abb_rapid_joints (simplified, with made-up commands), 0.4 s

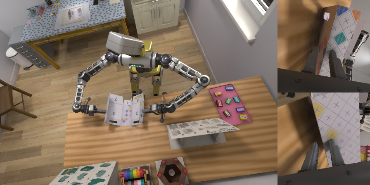R joints 64 55 -59 76 -47 87 8, 471 -214 92, -15 86 -49, -8 49 87, 24. L joints 74 68 -86 115 -43 36 24, 416 109 87, 15 -89 -43, 7 -42 90, 24. Torso joints 336. Base. Camera 747 310 1178, -40 -23 -89, -21 97 -16
T_ROB_R: MoveAbsJ [63.7,54.8,-58.9,76.1,-46.7,86.7,7.8], v10, fine, tool0;
T_ROB_R: g_MoveTo 24.0;
T_ROB_L: MoveAbsJ [74.2,67.9,-86.0,114.8,-43.5,36.3,24.1], v10, fine, tool0;
T_ROB_L: g_MoveTo 24.3;
Set_torso [335.5];
Set_base [0.0,0.0,0.0];

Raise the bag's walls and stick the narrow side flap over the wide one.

T_ROB_R: MoveAbsJ [66.1,53.5,-58.3,83.7,-46.0,81.9,16.6], v150, fine, tool0;
T_ROB_L: MoveAbsJ [87.7,60.4,-91.9,116.1,-51.7,34.0,42.4], v200, fine, tool0;
Set_torso [333.8];
